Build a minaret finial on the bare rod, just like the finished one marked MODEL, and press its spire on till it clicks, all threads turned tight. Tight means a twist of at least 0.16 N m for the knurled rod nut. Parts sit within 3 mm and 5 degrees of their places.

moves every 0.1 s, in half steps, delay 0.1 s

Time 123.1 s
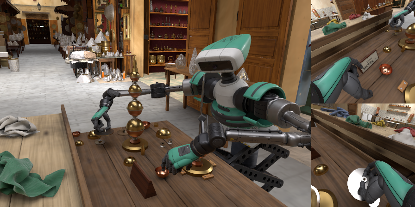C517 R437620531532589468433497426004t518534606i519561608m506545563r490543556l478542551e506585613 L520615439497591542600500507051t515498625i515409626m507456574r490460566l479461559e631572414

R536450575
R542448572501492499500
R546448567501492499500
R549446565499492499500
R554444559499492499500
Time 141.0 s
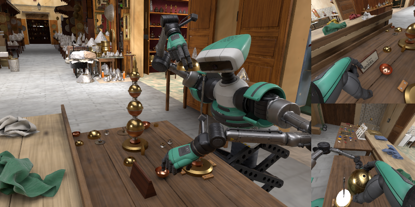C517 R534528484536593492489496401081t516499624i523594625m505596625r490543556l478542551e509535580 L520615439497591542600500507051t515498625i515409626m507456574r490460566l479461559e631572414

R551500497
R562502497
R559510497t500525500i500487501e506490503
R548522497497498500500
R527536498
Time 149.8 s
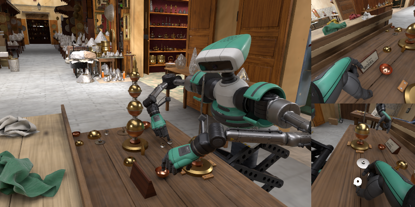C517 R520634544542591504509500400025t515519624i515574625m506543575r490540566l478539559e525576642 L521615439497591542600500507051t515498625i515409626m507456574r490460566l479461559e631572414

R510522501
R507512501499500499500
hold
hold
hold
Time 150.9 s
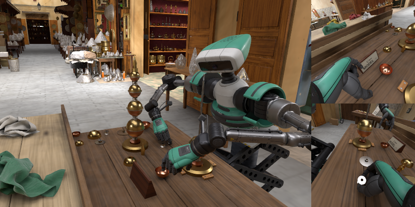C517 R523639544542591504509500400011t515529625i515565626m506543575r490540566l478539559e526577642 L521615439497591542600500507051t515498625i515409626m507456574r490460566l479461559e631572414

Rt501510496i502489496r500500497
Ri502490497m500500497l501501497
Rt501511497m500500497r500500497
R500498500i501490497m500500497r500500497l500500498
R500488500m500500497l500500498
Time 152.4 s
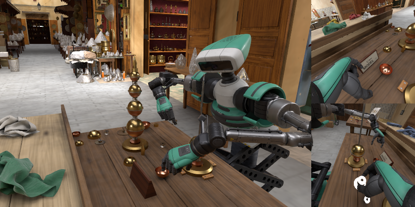C517 R527603529541591501502500400010t515529624i515564625m507544563r490541557l478542551e518570635 L520615439497591542600500507051t515498625i515409626m507456574r490460566l479461559e631572414

R515404445499510499500e466462447
R516404443499510499500
R518404445500510500500
R516404446500510500500
R515404445500510500500
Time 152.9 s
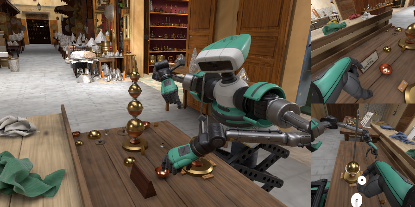C517 R532575512541591497491501400010t515529624i515564625m507545563r490542556l478542551e507557616 L520615439497591542600500507051t515498625i515409626m507456574r490460566l479461559e631572414

R515402445500510500500e490440436
R518402445500512500500e499436441
R518402445499512501500e506434436
R516406443500510500500e509442433
R515404445497510500500e516442435
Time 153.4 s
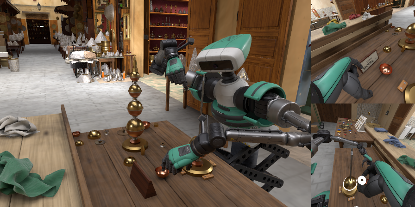C517 R536549497540591493481501402010t515529624i515564625m507545563r490542556l478542551e507540598 L521615439497591542600500507051t515498625i515409626m507456574r490460566l479461559e631572414

R516408449497510500500e522444438
R514424457500508500500e522456446
R511444469500506500500e521464459
R505468483
R501486493
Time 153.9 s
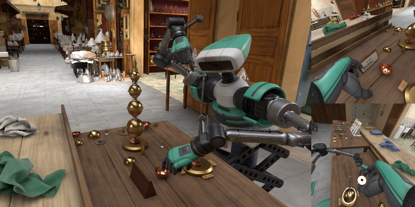C517 R539529485540591491474501403010t515529624i515564625m507545563r490542556l478542551e512529585 L521615439497591542600500507051t515498625i515409626m507456574r490460566l479461559e631572414

hold
hold
hold
R517500497
R535502493
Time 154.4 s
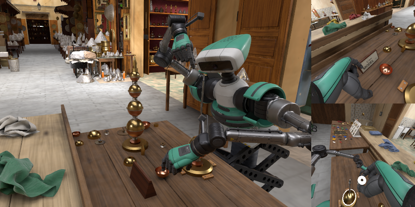C517 R539528485540591490474501403010t515529624i515564625m507545563r490542556l478542551e512529585 L520615439497591542600500507051t515498625i515409626m507456574r490460566l479461559e631572414

R547504490501502501500
R545506488
R532512493
R514518497
R503522500
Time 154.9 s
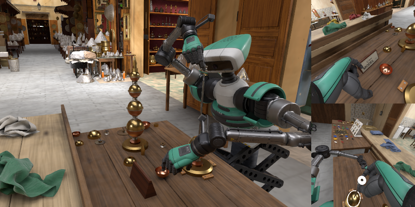C517 R549531482539592490473501404010t515529624i515564625m507545563r490542556l478542551e514527583 L521615439497591542600500507051t515498625i515409626m507456574r490460566l479461559e631572414

R501524501e496506510
R501534501e494506511
R501546501
R500566500
R499588501
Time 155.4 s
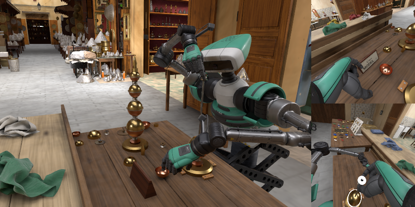C517 R549543482539591490473501404010t515529624i515564625m507545563r490542556l478542551e511531586 L521615439497591542600500507051t515498625i515409626m507456574r490460566l479461559e631572414

R499598501e482532519
R500600500e485530516
R501600501e486530511
R501602501e486532509
R500600500t500511497r499501500e486532509
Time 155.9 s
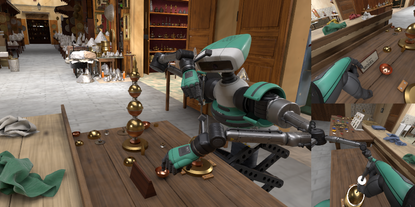C517 R549568482539591490474501404010t515529624i515564625m507545563r490542556l478542551e507538590 L521615439497591542600500507051t515498625i515409626m507456574r490460566l479461559e631572414

R500600500e487532502
R500598500e487532499
R501594501e490526499
R500578503500500500500
R499558501
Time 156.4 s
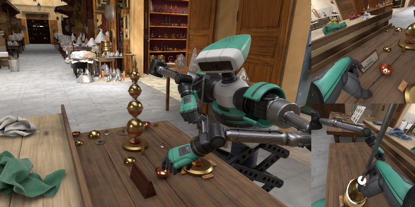C517 R549594483540591491474501403010t514529624i515564625m507545563r490543556l478542551e504547590 L521615439497591542600500507051t515498625i515409626m507456574r490460566l479461559e631572414

R500536500
R501524501
R501510501
R500502500
hold
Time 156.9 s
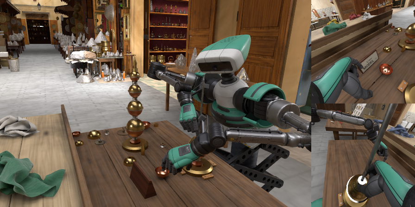C517 R549601483540591490474501403010t514529624i515564625m507545563r490543556l478542551e502551590 L521615439497591542600500507051t515498625i515409626m507456574r490460566l479461559e631573414

hold
Rt501505499i501495499
R500498500t500501500i500499500
Rt500499500i500501500
R496498501t500498500i500502500
R483494506t500498500i500502500
R466488512t500498500i500503500
R452484523t500492500i500508500m500499504r500499502l501498502
R445484536t501487500i500513500m500498507r500498506l500499502e505510552
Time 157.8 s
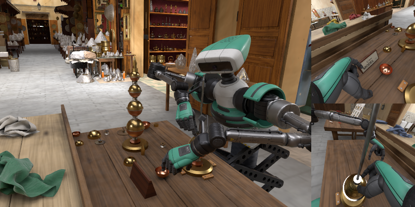C517 R544600484540591490474501403016t514526624i515568625m507545563r490543556l478542551e502552592 L521615439497591542600500507051t515498625i515409626m507456574r490460566l479461559e631573414

R448492556t501483500i500517500m500499508r500500505l500499504e509514571
R455498577t500482500i500518500m500500506r500499503l500499503e516520589
R460508592t500482500i500518500m500501504r500500502l501498504e525528600
R460506598t500486500i500513500m500500503r500500502l501498503
R461506602r500500502l501499504
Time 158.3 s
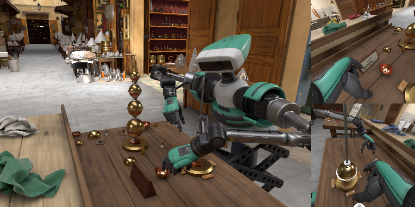C517 R531599503540591490474501404055t515500625i515596626m507544573r490541562l478539556e506557613 L520615439497591542600500507051t515498625i515409626m507456574r490460566l479461559e631572414

R463506604r500500502l501500502
R461506605r500500502
R460506604l500500501
R460508604r500499501l500500501
R460508604
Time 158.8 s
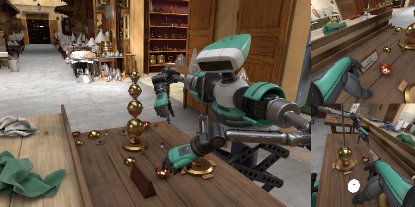C517 R521601530540591490474500404062t515495625i515599626m507543574r490541565l479539559e522566639 L520615439497591542600500507051t515498625i515409626m507456574r490460566l479461559e631572414

R460506604r500499501
R459506602
R459508602
R459508602e557514528
R457510601500498500500e547514521
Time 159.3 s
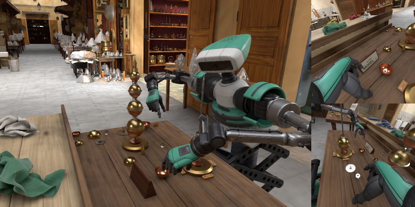C517 R510603558540591490474500404062t515495625i515599626m507543574r490540566l479539560e542570653 L521615439497591542600500507051t515498625i515409626m507456574r490460566l479461559e631572414

R453516599e536512515
R449524595e523506508
R444536588501500499500e506502503
R439550577e490500499
R434558567e477498492
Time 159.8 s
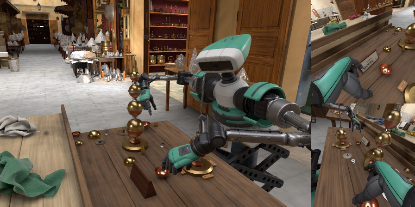C517 R496610582541591489474500403062t515495625i515599626m507543574r490540566l479539560e551573657 L521615439497591542600500507051t515498625i515409626m507456574r490460566l479461559e631572414

R435562554
R440562542
R452550526
R468536516
R485518507
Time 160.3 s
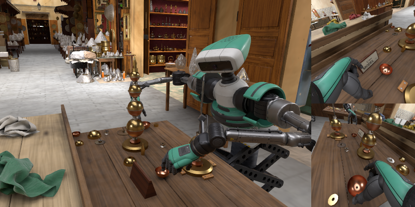C517 R481625594541590489474500403062t515495625i515599626m507543574r490540566l479539560e543572654 L520615439497591542600500507051t515498625i515409626m507456574r490460566l479461559e631572414

R496506501
hold
hold
R504508499
R508516497
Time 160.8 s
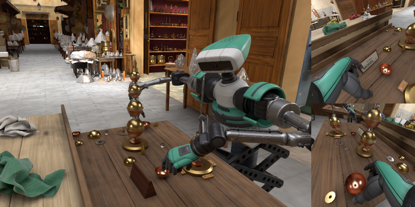C517 R480627594541591490474500403062t515495625i515599626m507543574r490540566l479539560e541572653 L521615439497591542600500507051t515498625i515409626m507456574r490460566l479461559e631572414

R516528496
R517534494499500501500
R516530496
R511522497
R507512499
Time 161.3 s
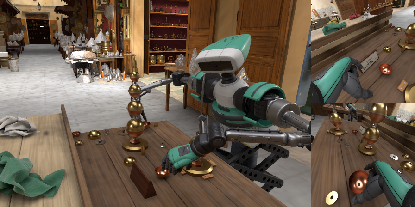C517 R484634593540591489475500403062t515495625i515599626m507543574r490540566l479539560e542572654 L521615439497591542600500507051t515498625i515409626m507456574r490460566l479461559e631572414

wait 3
Rt500505500i500495500
Rt500510500i500490500
Rt500511500i500490500
Rt500510500i500490500
Rt500499500i500501500
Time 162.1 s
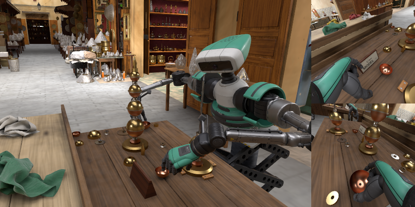C517 R484635593540591489474500403048t515503625i515590626m507543574r490540566l479539560e543572654 L521615439497591542600500507051t515498625i515409626m507456574r490460566l479461559e631572414

Rt500503500i500496500m500500498r500500498l500501498
Rt501509501i501491501m500500497r500500497l501500497
Rt501511500i501489500m500500497l501500497
Rt501513500i501488500m500500497r500500497l501501497
Rm500500497r500500497l501500497
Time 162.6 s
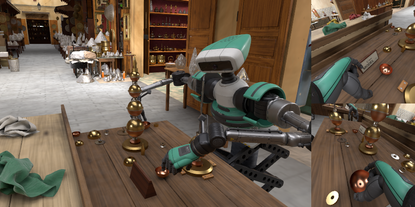C517 R484635593540591489474500403045t515505625i515588626m507543571r490540563l479539557e543572654 L520615439497591542600500507051t515498625i515409626m507456574r490460566l479461559e631572414

R500490500t500512500m500500497l500500498
R500472500m500500497r500500497l500500498
R506450491m500500497l500500498
R515428479
R528420463m500500497r500501498l500501498
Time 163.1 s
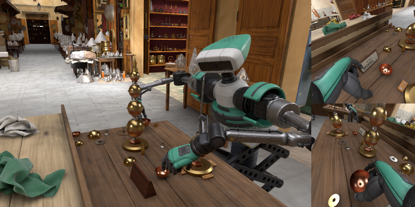C517 R485628592540591489474500403045t515505625i515588626m507543566r490540559l479539553e544572654 L520615439497591542600500507051t515498625i515409626m507456574r490460566l479461559e631572414

R541424447
R547428437e511504506
R549430436t501512500m500501499r500501499l500501499e504504504
R549430436e500502500
R550430434
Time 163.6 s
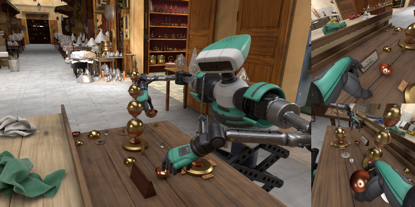C517 R497608577540591490474500403045t515505625i515588626m507544563r490541557l478541551e548572656 L520615439497591542600500507051t515498625i515409626m507456574r490460566l479461559e631572414

R550432434m500501499r500501499l500501500
R550430434
R550430434
R547430434
R545432432
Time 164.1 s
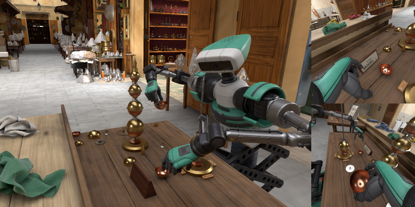C517 R510590560540591490474500403046t515505625i515588626m507545562r490542556l478542551e543570654 L520615439497591542600500507051t515498625i515409626m507456574r490460566l479461559e631572414

R543430430
R539430429
R535430428499500499500e443464455
R533430426e444454448
R532430425
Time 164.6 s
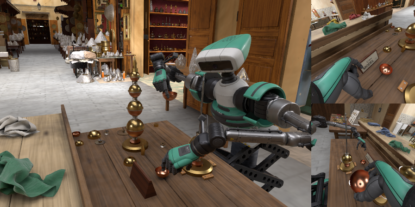C517 R521571541540591490474500403046t515505625i515588626m507545562r490542556l478542551e529563645 L520615439497591542600500507051t515498625i515409626m507456574r490460566l479461559e631572414

R528432423
R523430422
R520430422
R519430421e471440424
R519432421e479440421
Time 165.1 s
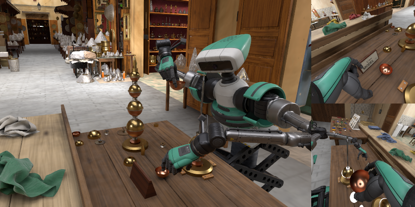C517 R528551518540591490474501403046t515505625i515588626m507545562r490542556l478542551e514545622 L520615439497591542600500507051t515498625i515409626m507456574r490460566l479461559e631572414

R520432422e488440418
R520432422
R519430421
R519432423
R518436428
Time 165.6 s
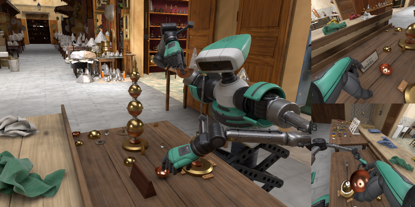C517 R532534498540591490474501403046t515505625i515588626m507545562r490542556l478542551e512533603 L520615439497591542600500507051t515498625i515409626m507456574r490460566l479461559e631572414

R515448439
R512462456e507486445
R507476476t502512500r499501500
R503490491
hold
